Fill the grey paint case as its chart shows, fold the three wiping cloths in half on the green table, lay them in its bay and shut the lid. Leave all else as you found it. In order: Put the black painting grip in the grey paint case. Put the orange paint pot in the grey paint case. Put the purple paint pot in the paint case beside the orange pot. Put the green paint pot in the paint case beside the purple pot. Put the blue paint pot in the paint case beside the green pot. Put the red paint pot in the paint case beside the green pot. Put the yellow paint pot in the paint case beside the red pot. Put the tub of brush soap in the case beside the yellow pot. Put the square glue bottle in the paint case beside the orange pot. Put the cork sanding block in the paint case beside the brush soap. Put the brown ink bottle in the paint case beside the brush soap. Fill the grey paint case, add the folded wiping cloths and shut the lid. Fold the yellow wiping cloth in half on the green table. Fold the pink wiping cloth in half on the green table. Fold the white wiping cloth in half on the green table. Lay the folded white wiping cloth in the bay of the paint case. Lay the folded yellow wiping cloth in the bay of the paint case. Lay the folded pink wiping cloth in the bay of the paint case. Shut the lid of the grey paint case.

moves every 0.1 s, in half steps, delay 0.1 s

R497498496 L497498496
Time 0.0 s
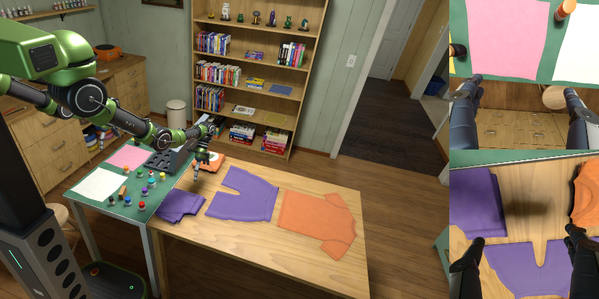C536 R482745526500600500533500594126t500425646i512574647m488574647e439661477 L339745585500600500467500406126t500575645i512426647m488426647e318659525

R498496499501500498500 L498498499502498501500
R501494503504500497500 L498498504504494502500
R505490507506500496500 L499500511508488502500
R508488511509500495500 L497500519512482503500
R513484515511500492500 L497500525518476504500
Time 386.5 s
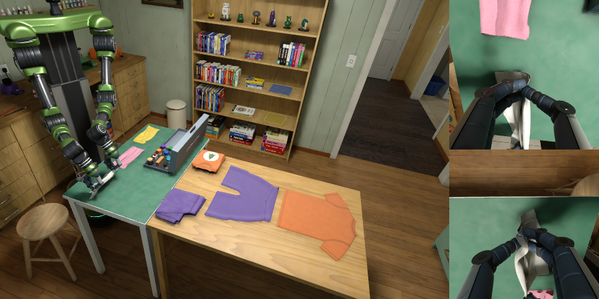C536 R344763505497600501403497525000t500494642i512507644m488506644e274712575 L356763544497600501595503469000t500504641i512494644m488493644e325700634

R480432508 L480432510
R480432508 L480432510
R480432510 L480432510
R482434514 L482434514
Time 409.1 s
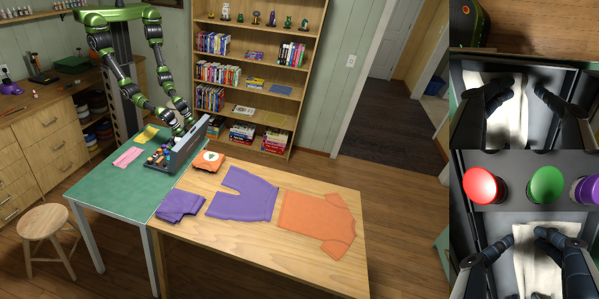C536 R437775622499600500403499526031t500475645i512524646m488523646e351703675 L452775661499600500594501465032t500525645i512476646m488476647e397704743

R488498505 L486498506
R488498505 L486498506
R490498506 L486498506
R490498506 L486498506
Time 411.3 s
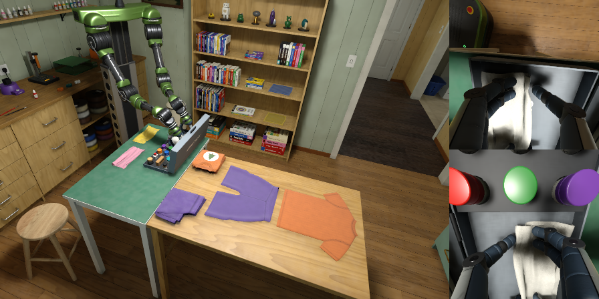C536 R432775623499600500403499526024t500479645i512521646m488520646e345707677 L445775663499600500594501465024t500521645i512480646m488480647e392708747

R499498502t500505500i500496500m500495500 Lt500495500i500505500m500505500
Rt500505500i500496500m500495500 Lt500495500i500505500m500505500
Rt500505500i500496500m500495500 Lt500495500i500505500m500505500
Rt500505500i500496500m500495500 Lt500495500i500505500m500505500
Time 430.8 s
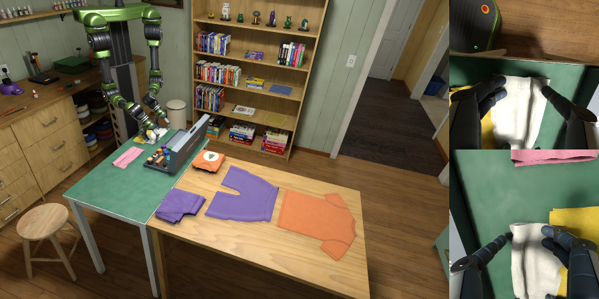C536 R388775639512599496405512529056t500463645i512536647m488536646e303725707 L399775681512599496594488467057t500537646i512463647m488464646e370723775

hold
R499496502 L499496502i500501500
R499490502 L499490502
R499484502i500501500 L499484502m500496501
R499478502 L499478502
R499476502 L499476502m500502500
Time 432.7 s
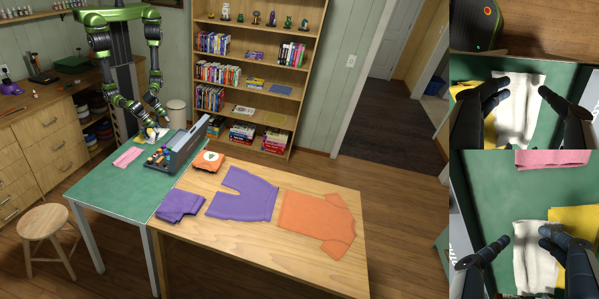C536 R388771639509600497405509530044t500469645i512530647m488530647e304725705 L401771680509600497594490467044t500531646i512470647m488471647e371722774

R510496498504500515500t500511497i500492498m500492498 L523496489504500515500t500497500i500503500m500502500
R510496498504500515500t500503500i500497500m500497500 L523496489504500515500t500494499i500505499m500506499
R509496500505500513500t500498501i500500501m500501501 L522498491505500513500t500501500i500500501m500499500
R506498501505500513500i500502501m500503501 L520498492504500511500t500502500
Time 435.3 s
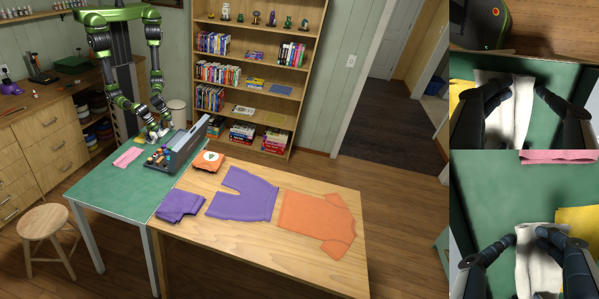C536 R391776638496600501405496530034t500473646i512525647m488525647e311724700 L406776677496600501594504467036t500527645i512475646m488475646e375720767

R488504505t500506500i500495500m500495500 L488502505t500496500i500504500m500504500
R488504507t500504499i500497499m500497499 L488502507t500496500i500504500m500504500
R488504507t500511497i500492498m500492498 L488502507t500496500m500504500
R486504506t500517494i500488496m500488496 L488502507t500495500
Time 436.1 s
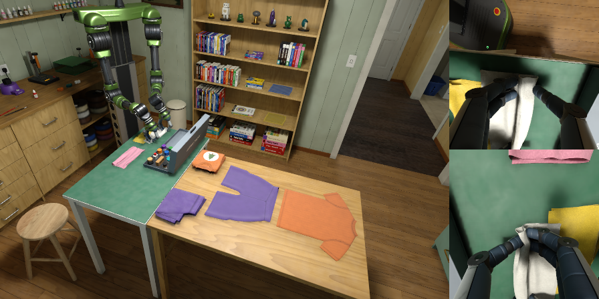C536 R388777639496600502405496530002t500491641i512510644m488510644e309724701 L404777678496600501594504467022t500522645i512482646m488483646e374721768

Lt500488496i500510497m500510497
Rt500497502 Lt500497500i500504500m500503500
Rt500498501i500502501m500501501 Lt500503503i500499502m500499502
Rt500498501 Lt500504503i500498502m500498502
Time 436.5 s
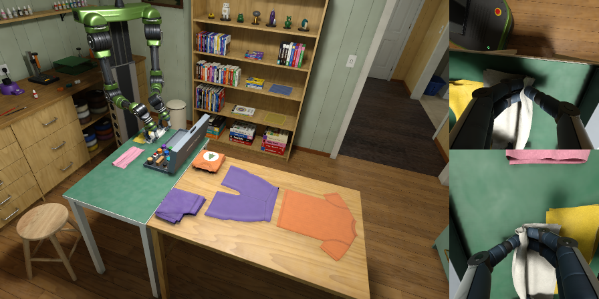C536 R387777639496600502405496530007t500487644i512512645m488512645e309724702 L403777678496600501594504467000t500509641i512492643m488492643e374721769

Rm500501501 Lt500504502m500498502
Rt500498501 Li500499501
Lt500502501i500499501m500499501
Rt500499501i500500501 Lt500501501
R496500503t500507498i500494499m500494498 L496500503t500493498i500506498m500506498
R494500504t500515493i500487495m500487495 L494500504t500484492i500513494m500513494
R493500505t500522488i500482492m500482492 L493500505t500479489i500517492m500518492
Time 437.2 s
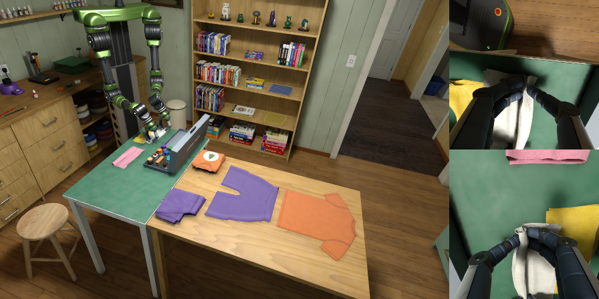C536 R387777639496600502405496530006t500488644i512511646m488511646e309724702 L403777678496600501594504467004t500512644i512491645m488491645e374721769

R491500505i500485493m500485493 L493500505
L493500505
Li500513494
hold
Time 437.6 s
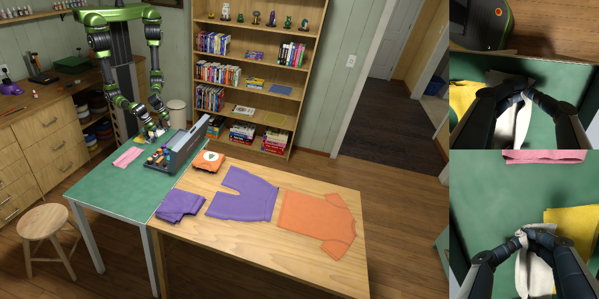C536 R386777639496600502405496530000t500494641i512506644m488506644e308724702 L402777679496600501594504467000t500507641i512496643m488495644e373721769

L499498502
hold
Lm500514493
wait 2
R499494502 L499494502
R498488504 L499488502
R498480504 L496482503
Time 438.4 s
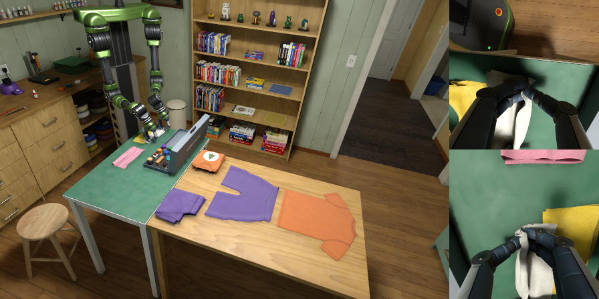C536 R386777640496600502405496530000t500494641i512506644m488506644e308724702 L402777679496600501594504467000t500507641i512496644m488495644e373721769

R496476503 L496476503
R496472503 L496472503
R496468503 L496468503
R496464503499500502500 L496464503
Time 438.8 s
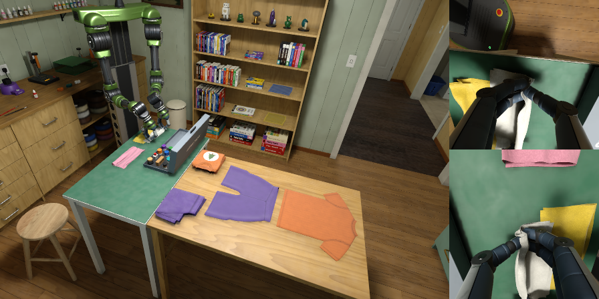C536 R386774640496600502405496530000t500495641i512506644m488506644e308724702 L401774679496600501594504467000t500507641i512496644m488495644e373721769

R496460503501500503500 L494460504501500503500
R496454503502500505500 L494456504503500504500
R496450503502500505500 L494452504502500505500
R498448504502500505500 L494448504504500506500
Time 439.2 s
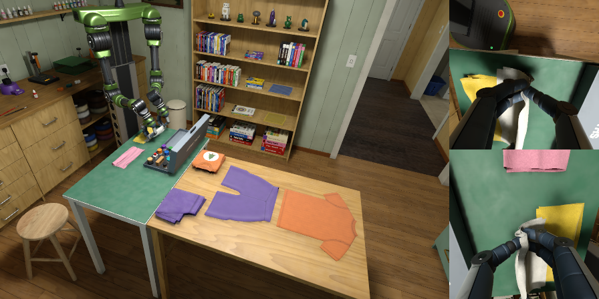C536 R385768640495600502405494530000t500495641i512506644m488506644e308724702 L401768679495600502594505467000t500507641i512496644m488495644e373721769

R501446503502500505500 L496446503503500508500
R504446502503500508500 L502446501
R510446498 L509446500502500505500
R518446495502500505500 L517448497502500505500
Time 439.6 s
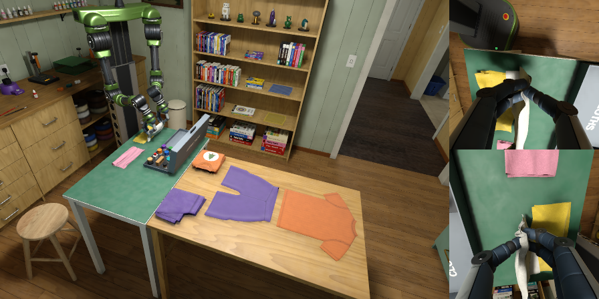C536 R385762640492600503405492530000t500495641i512506644m488506644e311724700 L400761679492600503594508467000t500507641i512496644m488495644e374720767

R526448493502500505500 L523448494502500505500
R529450492 L528450493502500505500
R530454493502500505500 L529452492
R528458493 L526458493501500503500
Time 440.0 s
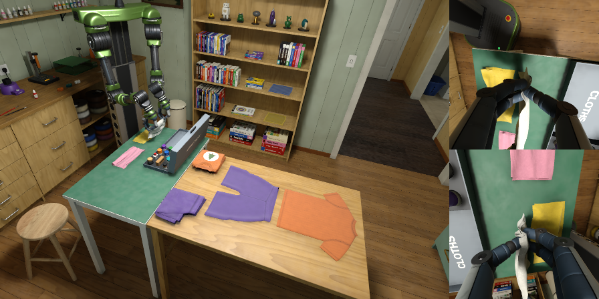C536 R388754639489599504405488529000t500495641i512506644m488506644e316723696 L402754679489599504594511467000t500507641i512496644m488495644e376719763

R522464495501500503500 L522466495501500503500
R514476498 L514476498
R507486499
hold
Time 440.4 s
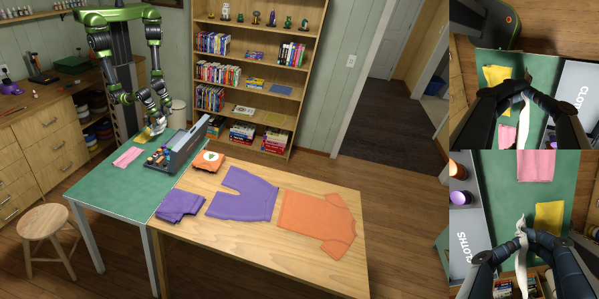C536 R392747638487599505405486529000t500495641i512506644m488506644e321721692 L407747677487599505594514467000t500507641i512496644m488495644e378717760

hold
hold
hold
hold
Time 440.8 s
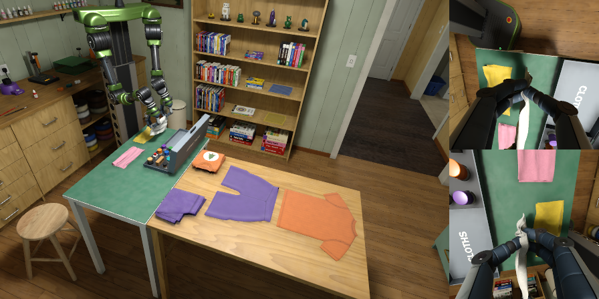C536 R392747637487599505405486529000t500495641i512506644m488506644e321721692 L407746677487599505594514467000t500507641i512496643m488495644e378717760

hold
hold
hold
R510502498 L508492497
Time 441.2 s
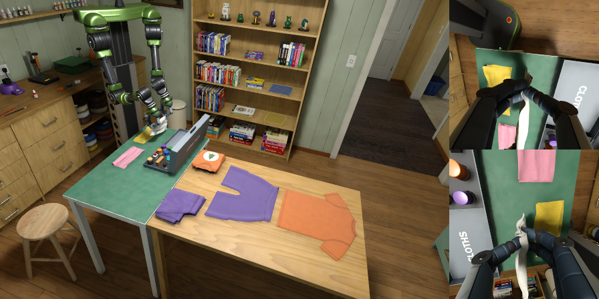C536 R392747637487599505405486529000t500495641i512506644m488506644e321721692 L407747677487599505594514467000t500507641i512496644m488495644e378717759

R521504494 L517484493
R537508489 L531474486
R547512485 L542472483
R555514483499500502500 L551472478
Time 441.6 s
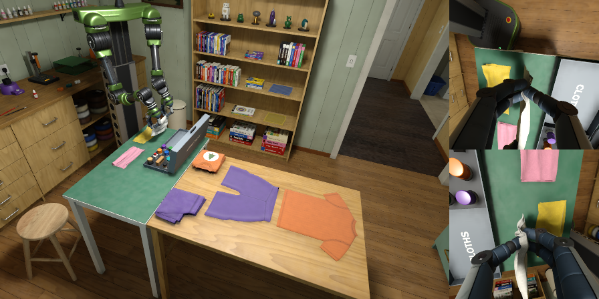C536 R395747637487599505405486529000t500495641i512506644m488506644e323720691 L409745676487599505593514467000t500507641i512496643m488495644e379716758

R562514479 L558478477499500502500
R568512480501500503500 L563486475501500503500
R571512477501500503500 L568492475
R570512479 L566498474501500503500
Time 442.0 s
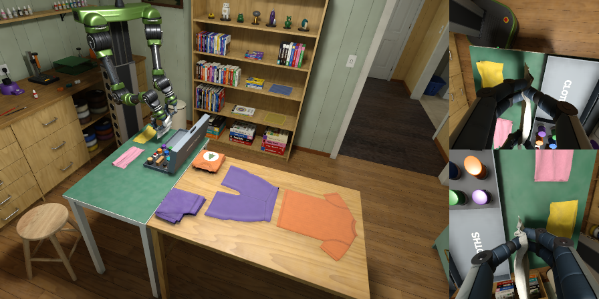C536 R404750633486599505406485529000t500494641i512506644m488506644e330717686 L417742672486599505593515467000t500507641i512496644m488495644e383713753

R566516479501500503500 L562504477501500503500
R557518483 L552510481
R547522485 L543516485499500502500
R534528490 L529522492
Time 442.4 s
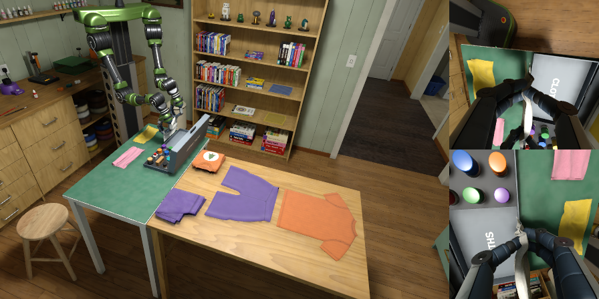C536 R414752630484599506406483529000t500494641i512506644m488506644e338713682 L427742668485599506593517468000t500507641i512496643m488495644e388709747

R526530493 L521524494
R521532494 L515526496
R519530494 L516526494
R521526494 L519524494
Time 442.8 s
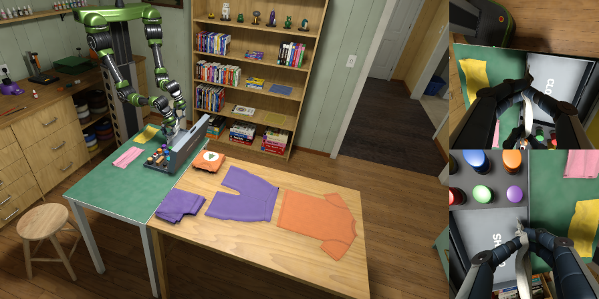C536 R419757628484598506406483529000t500494641i512506644m488506644e342710680 L431746666484599506593517467000t500507641i512496643m488495644e390708746

R521524494 L523520494
R521518494 L526516493
R521514494 L530512493
R521514494 L530510493
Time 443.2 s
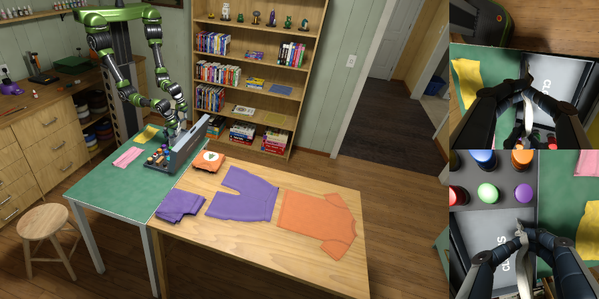C536 R422761627484599506406483529000t500494641i512506644m488506644e344708678 L434749665484599506593517467000t500507641i512496643m488495644e392707745

R522512495 L530512493
R521512494 L530516493
R521512494499500497500 L530518493499500497500
R519514494497500496500 L531520491497500496500
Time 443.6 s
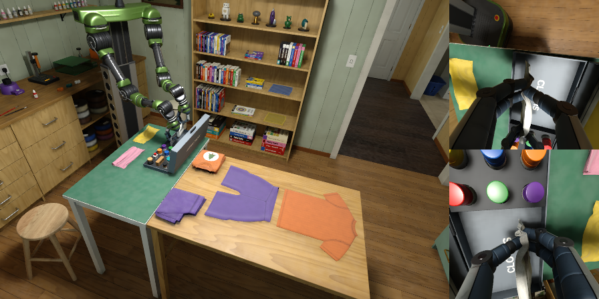C536 R426764625484599506406483529000t500494641i512506644m488506644e347706677 L439751664484599506593517467000t500507641i512496643m488495644e394705744

R519512494 L530522493498500495500
R519512494498500495500 L530522493
R518512495498500495500 L530524493498500495500
R516512494498500495500 L528526493498500495500
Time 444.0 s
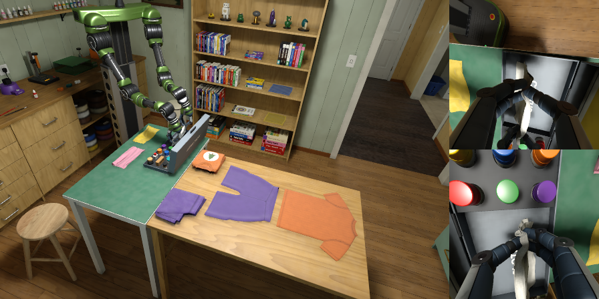C536 R429766624485599505406484529000t500494641i512506644m488506644e349704676 L444755662485599505593515467000t500507641i512496643m488495644e396703742

R513512495498500495500 L525528494496500494500
R513512495496500494500 L524530496496500494500
R511512496497500492500 L521532497497500492500
R511512496497500492500 L521532499497500492500
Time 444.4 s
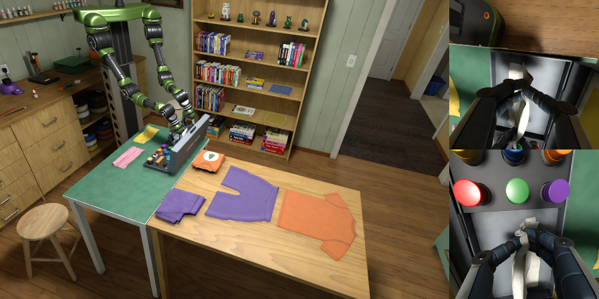C536 R432768623488599504405487529000t500495641i512506644m488506644e350703675 L448759661488599504594512467000t500507641i512496644m488495644e398702741

R511512496497500492500 L519532498497500492500
R508512497497500492500 L517530497497500492500
R508510497 L514530498496500494500
R504510500498500495500 L512530499496500494500
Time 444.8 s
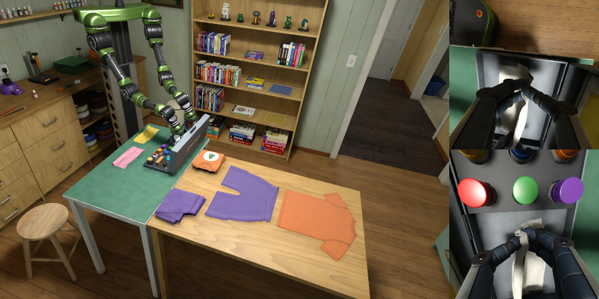C536 R434770622492600503405492530000t500495641i512506644m488506644e350703675 L452765660492600503594508467000t500507641i512496644m488495644e398701741

R504510500498500495500 L509528500496500494500
R502510501498500495500 L506528501
R502508501498500495500 L504526502498500495500
R500506500498500495500 L502522501
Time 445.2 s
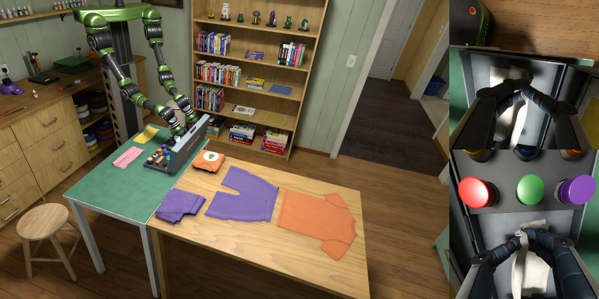C536 R435772622495600502405495530000t500495641i512506644m488506644e350703675 L454769659495600501594505467000t500507641i512496644m488495644e399701740

R500506500 L502518501498500495500
hold
hold
hold
